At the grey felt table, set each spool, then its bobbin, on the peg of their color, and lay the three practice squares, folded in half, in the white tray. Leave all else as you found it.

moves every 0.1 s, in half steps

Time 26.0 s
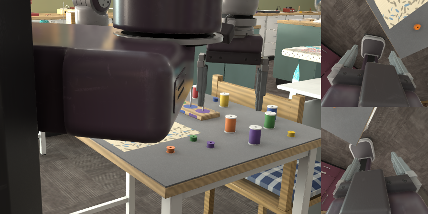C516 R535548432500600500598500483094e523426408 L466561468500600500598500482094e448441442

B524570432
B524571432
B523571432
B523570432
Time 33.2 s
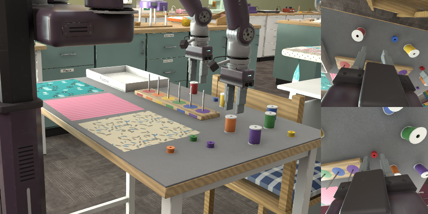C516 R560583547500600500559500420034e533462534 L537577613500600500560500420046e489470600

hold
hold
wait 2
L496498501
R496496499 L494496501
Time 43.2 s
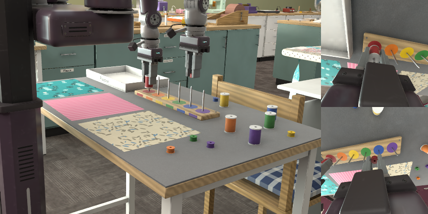C516 R530564577500600500559500420020e509445551 L492581618500600500560500420031e476455610

L500508500
L500510498
L498510498
L498510500
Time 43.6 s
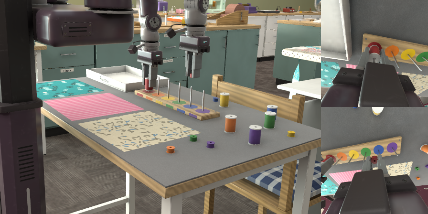C516 R530564577500600500559500420020e509445551 L493583618500600500560500420031e477458610

L498508500
hold
hold
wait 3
L500498498
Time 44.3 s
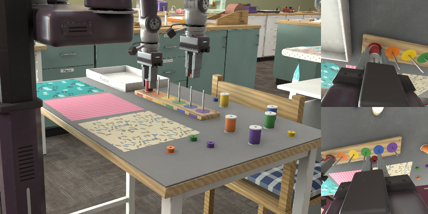C516 R530564577500600500559500420020e509445551 L492584618500600500560500420031e477459611

hold
hold
L498500500500500500515
hold
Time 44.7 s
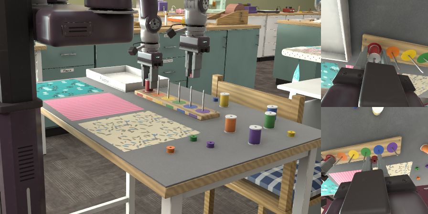C516 R530564577500600500559500420020e509445551 L493584618500600500560500420039e477459610

hold
L498498498
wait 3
L498486500
L498472500
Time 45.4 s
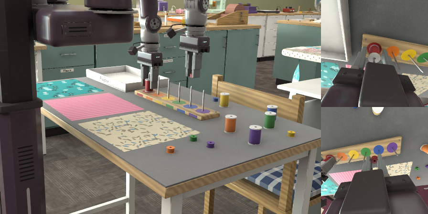C516 R530564577500600500559500420020e509445551 L493584618500600500560500420046e477458610

L500452500
L498436498
L496424499
L494418501
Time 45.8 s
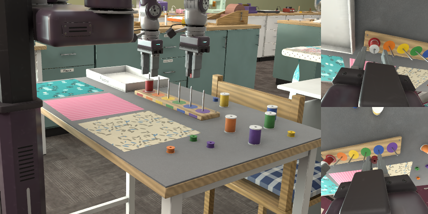C516 R530564577500600500559500420020e509445551 L493571618500600500560500420046e472447608

L479424512
L460436524
R492498506 L443460534
R484498517 L432480540
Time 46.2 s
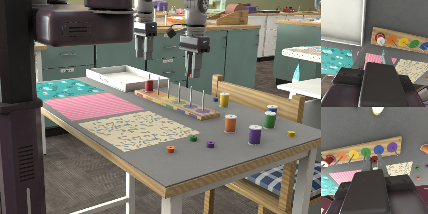C516 R529564577500600500559500420020e509445552 L487558622501600500560500420046e463435609

R470500532 L424492545
R459502544 L424496545
R451504553 L424496545
R448504556 L424496545
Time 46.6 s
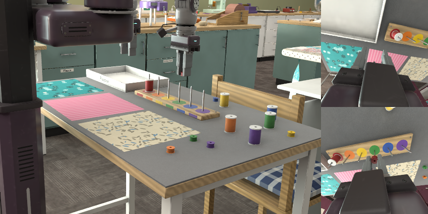C516 R521564586500600500559499420020e503446557 L470556632501600499560499420046e453432617

R448502558 L426496545
R448502560 L424496545
R448504560 L424496545
R448504560 L426496545
